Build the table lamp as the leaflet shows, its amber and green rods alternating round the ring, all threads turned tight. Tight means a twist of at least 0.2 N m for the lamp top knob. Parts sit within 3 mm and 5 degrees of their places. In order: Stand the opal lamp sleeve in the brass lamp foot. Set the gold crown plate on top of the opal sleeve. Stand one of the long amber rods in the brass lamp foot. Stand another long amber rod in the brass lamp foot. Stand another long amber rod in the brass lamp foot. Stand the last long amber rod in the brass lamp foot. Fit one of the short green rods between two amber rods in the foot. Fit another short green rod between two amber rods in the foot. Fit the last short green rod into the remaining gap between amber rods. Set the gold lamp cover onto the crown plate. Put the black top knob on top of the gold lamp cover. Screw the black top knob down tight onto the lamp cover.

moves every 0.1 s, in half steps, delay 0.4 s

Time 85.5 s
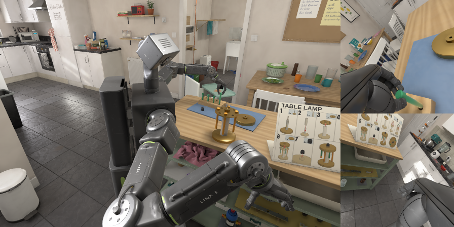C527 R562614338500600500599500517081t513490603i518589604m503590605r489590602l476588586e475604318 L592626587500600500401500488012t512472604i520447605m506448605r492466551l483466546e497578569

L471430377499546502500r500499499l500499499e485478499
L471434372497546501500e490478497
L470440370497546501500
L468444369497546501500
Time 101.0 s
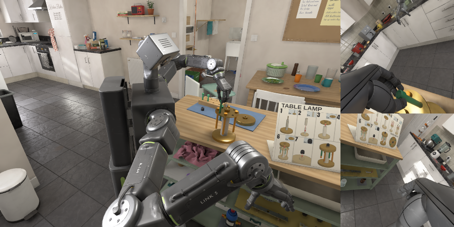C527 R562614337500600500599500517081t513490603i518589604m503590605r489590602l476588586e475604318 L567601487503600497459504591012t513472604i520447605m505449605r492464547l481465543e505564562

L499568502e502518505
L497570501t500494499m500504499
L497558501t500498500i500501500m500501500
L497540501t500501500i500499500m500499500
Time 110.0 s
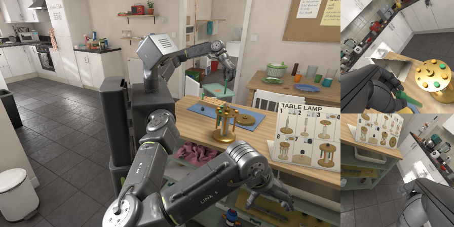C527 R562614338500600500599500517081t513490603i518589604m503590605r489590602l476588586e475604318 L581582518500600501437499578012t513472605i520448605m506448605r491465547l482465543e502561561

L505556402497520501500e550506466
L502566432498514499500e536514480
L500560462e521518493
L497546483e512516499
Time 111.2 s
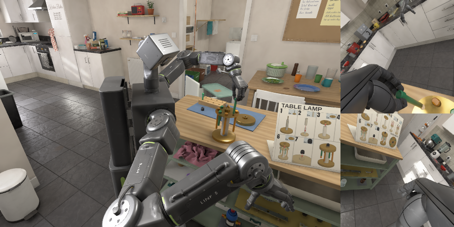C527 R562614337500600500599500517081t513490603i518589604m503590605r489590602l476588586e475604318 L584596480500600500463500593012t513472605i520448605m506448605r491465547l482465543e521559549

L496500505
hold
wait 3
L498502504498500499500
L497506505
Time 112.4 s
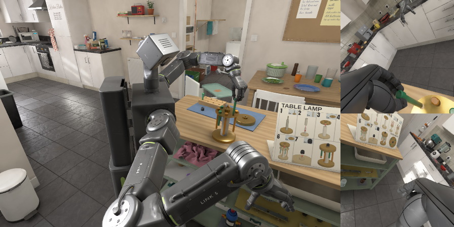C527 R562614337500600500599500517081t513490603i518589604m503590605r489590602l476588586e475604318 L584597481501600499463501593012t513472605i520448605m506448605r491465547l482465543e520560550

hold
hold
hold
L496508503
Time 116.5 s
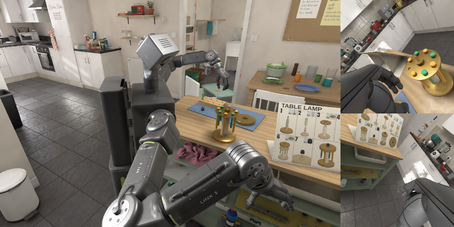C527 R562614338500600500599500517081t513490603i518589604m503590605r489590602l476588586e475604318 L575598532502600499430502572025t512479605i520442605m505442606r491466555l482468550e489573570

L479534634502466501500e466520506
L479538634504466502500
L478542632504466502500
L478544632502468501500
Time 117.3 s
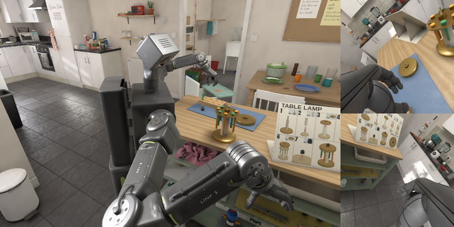C527 R562614338500600500599500517081t513490603i518589604m503590605r489590602l476588586e475604318 L569608577501600499408501540025t512479605i520442605m505442606r491466555l482468550e478582573

L483568608504478500500
L487570587504486500500e532504498
L488562561503492499500e528504498
L492550536
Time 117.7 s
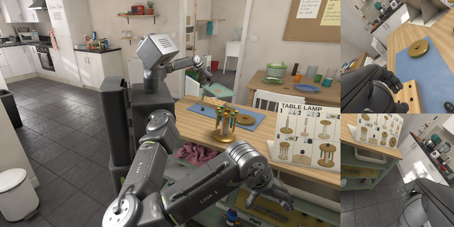C527 R562614338500600500599500517081t513490603i518589604m503590605r489590602l476588586e475604318 L566617599500600498402500522025t512479605i520442605m505442606r491466555l482468550e479583573

L495532515
L497516505
L499506502502498501500
hold
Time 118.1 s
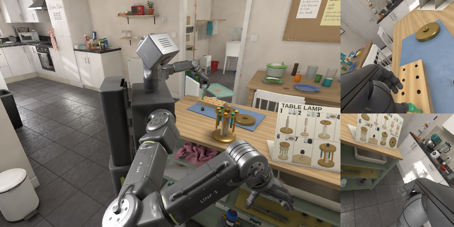C527 R562614338500600500599500517081t513490603i518589604m503590605r489590602l476588586e475604318 L564629613500600499401500514025t512479605i520442605m505442606r491466555l482468550e484584572

hold
L498498499
hold
L499504497
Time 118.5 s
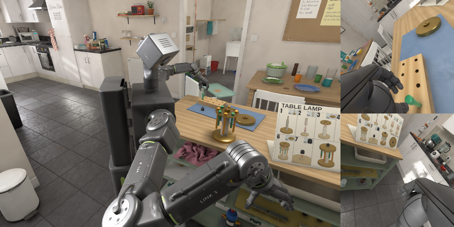C527 R562614338500600500599500517081t513490603i518589604m503590605r489590602l476588586e475604318 L563632614500600500401500514025t512479605i520442605m505442606r491466555l482468550e485585572

L500514496
L502528496
L502536496t500497500i500503500m500504500
L499534497t500495500i500506500m500506500
L498528499t500495500m500506500
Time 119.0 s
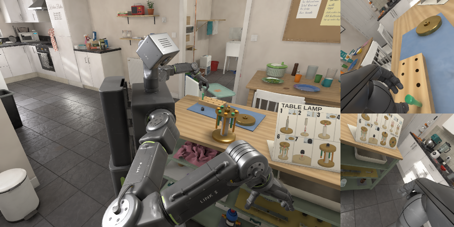C527 R562614338500600500599500517081t513490603i518589604m503590605r489590602l476588586e475604318 L563632614500600500401500513025t512479605i520442605m505442606r491466555l482468550e485585572

Lt500495500i500506500m500506499
L498506499t500496500i500506500m500506499
L498502499t500501500i500506500m500504500
Lt501495498i499502499m500502499
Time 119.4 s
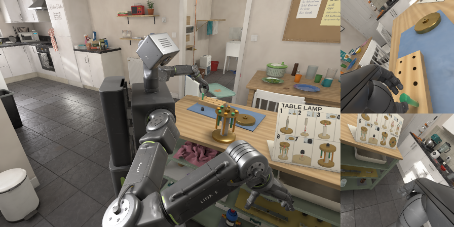C527 R562614338500600500599500517081t513490603i518589604m503590605r489590602l476588586e475604318 L564638614500600500401500513018t513476605i520446606m505446606r491466555l482468550e485587572

Lt501489497i499502498m500502498r500500498l500499499
L498500499t501487496l501500498
L498490499t501489497i499504498m500504498r500500498
L498476499t501491498r500500498l501499498
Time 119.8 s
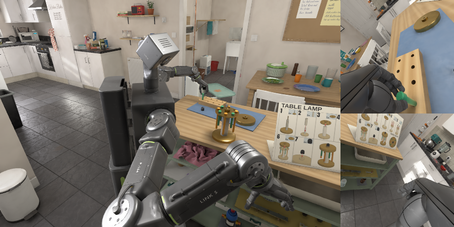C527 R562614338500600500599500517081t513490603i518589604m503590605r489590602l476588586e475604318 L564639614500600500401500513013t512476605i521451606m506450606r491466555l482468550e485587572

L498454499t501492498m499506498r500500498l501500498
L499434497r500500498
L501422485500502500500r500500498l500500498
L504416469500504500500
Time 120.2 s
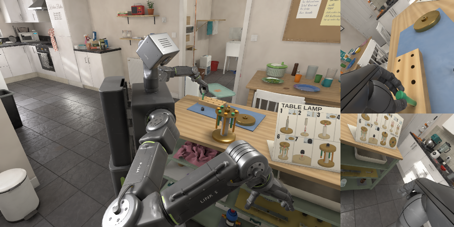C527 R562614338500600500599500517081t513490603i518589604m503590605r489590602l476588586e475604318 L564639614500600500401500513012t513473604i520449605m506449605r491466553l482467548e485587572

L510416443500510500500i499505499m500504499r500500498l500500498
L518418417500516500500e479482498
L521422397500522500500t500491498r500499498l500499499e485480499
L522428386500528500500e492480498
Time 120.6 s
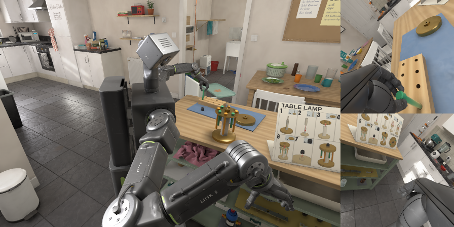C527 R562614338500600500599500517081t513490603i518589604m503590605r489590602l476588586e475604318 L564629613500600500401500513011t513473604i520449605m505450605r492466551l483467545e484584572

L524434378498530499500
L524440376498532499500
L526446373497534501500t500491497r500499499l500499499
L527448371497534501500
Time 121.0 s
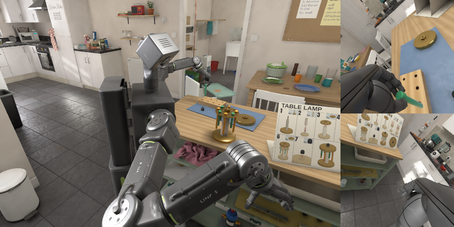C527 R562614338500600500599500517081t513490603i518589604m503590605r489590602l476588586e475604318 L567615599500600501403500523012t513473604i520449605m505450606r492466549l482466544e481581572

L527452371497534501500
L528454369498534499500e535466488
L526458368498532499500e540462486
L526460368498532499500e544462483
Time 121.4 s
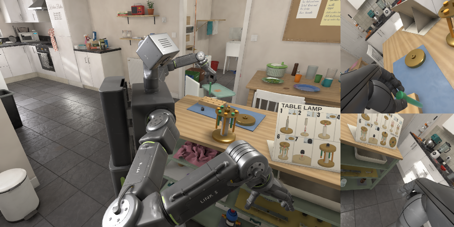C527 R562614338500600500599500517081t513490603i518589604m503590605r489590602l476588586e475604318 L572605578500600501408500540011t513473605i520449605m505449606r492465548l482465543e483578572

L527464366497532501500e550462480
L527466366497534501500
L528470365497534501500
L528472365498534499500
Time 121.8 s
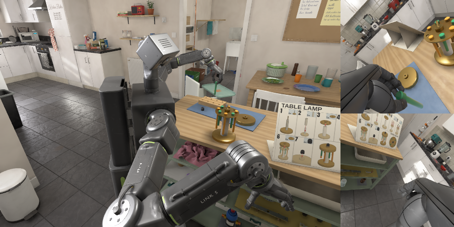C527 R562614338500600500599500517081t513490603i518589604m503590605r489590602l476588586e475604318 L577597556500600501418500557011t512473604i520449605m505449606r492464547l482465543e489572570

L528476365498532499500e566464461
L528482365498532499500e568466455
L527490366498530499500e570470452
L527500371498526499500e568478451
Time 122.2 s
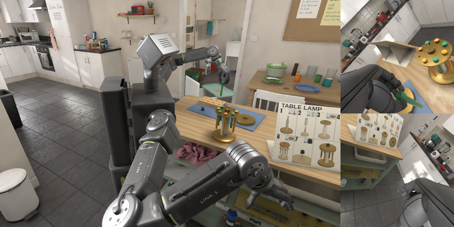C527 R562614338500600500599500517081t513490603i518589604m503590605r489590602l476588586e475604318 L582592534500600500430499572011t512473604i520449605m505449606r492464547l482465543e499566565

L523516389498518499500e559486457
L517530410498512499500
L509534444
L502532472
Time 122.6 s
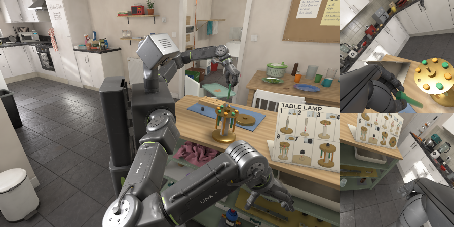C527 R562614337500600500599500517081t513490603i518589604m503590605r489590602l476588586e475604318 L587589511500600501444499583011t512473604i520449605m505449606r492464547l482465543e510561557

L500520491
L498510499
hold
hold
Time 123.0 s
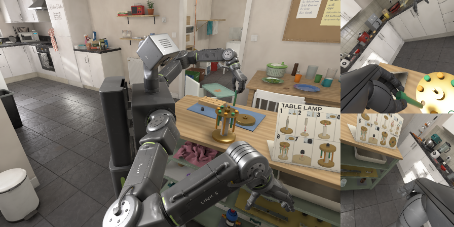C527 R562614337500600500599500517081t513490603i518589604m503590605r489590602l476588586e475604318 L590594497500600500450499587011t512473604i520449605m505449606r492464547l482465543e516561553

hold
L496502500499500497500
L496504500498500495500
L495510502
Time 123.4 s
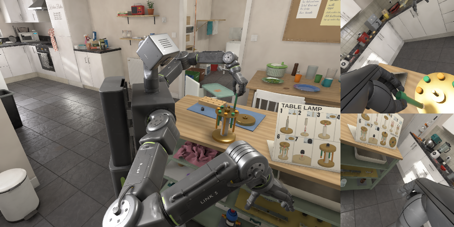C527 R562614337500600500599500517081t513490603i518589604m503590605r489590602l476588586e475604318 L590596496500600500450500587011t512473604i520449605m505449606r492464547l482465543e517561553

L495516502
L496520503499500497500
L497520501
hold
L497506501
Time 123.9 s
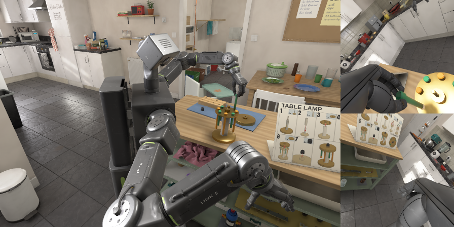C527 R562614337500600500599500517081t513490603i518589604m503590605r489590602l476588586e475604318 L590597496502600499450502587011t512473604i520449605m505449606r492464547l482465543e516562555

hold
hold
hold
L497506501
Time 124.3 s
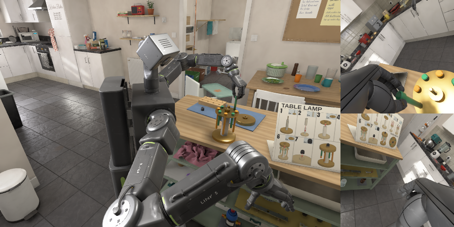C527 R562614337500600500599500517081t513490603i518589604m503590605r489590602l476588586e475604318 L590600496503600499450502587011t512473604i520449605m505449606r492464547l482465543e515563555

L497518501
L497540501
L497558501e505516504
L497570501t499492498m500505498
L496572503t499494498i499504499m500504498
